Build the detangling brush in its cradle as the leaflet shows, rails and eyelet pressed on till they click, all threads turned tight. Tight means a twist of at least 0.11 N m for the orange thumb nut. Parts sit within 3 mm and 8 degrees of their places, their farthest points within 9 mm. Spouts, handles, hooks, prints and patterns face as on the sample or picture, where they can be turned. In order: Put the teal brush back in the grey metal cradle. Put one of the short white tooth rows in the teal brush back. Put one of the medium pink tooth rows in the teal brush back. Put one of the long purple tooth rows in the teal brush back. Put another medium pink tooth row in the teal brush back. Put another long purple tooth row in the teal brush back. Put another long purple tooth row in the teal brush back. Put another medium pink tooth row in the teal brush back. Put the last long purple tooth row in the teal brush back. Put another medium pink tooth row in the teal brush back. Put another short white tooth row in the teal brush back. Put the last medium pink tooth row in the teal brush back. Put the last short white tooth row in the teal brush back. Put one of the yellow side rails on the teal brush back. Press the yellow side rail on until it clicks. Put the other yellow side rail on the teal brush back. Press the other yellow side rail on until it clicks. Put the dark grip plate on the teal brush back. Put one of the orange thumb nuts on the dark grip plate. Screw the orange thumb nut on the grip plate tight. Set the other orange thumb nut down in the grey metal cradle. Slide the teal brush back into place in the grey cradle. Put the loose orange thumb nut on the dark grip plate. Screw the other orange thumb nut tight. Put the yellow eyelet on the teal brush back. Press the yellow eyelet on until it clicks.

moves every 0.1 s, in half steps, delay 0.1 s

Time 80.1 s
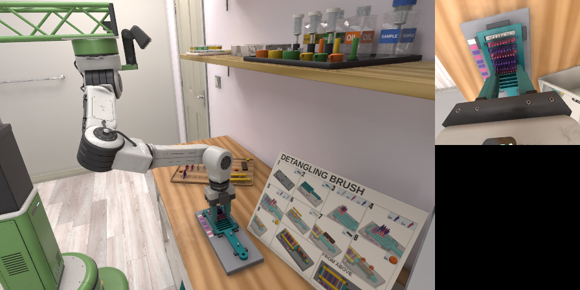C523 R501645428500600500592500539039e428558392

hold
hold
R500496500
R500484500
R499468502
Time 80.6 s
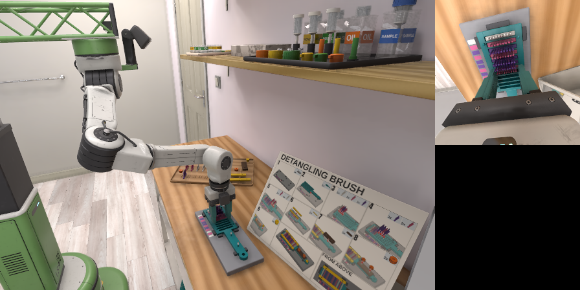C523 R501644428500600500592500539047e427558392

R494458514500496500500
R487456533500490500500e504472493
R482470564500482500500e515482500
R479488590500474500504e530496510
R484498607501470502500
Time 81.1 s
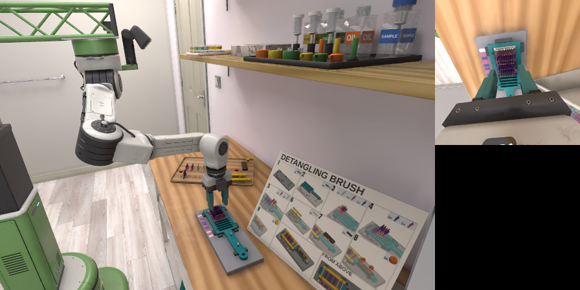C523 R498636437500600500588500548047e428554391

R488500612501470502500
R493500615500468500500
R497500616500468500500e571514541
R497500616500468500500e577510548
R495500616500468500500e577512554
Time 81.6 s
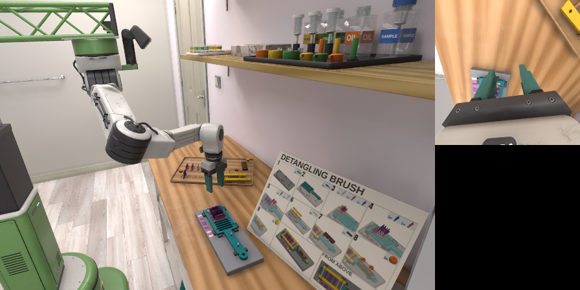C523 R496636467500600500571500570051e443557399

R489500616500468500500e572518558
R482498614500470500500e567518563
R470498609502470499500e561514563
R458498604502468499500
R441500595500468500500
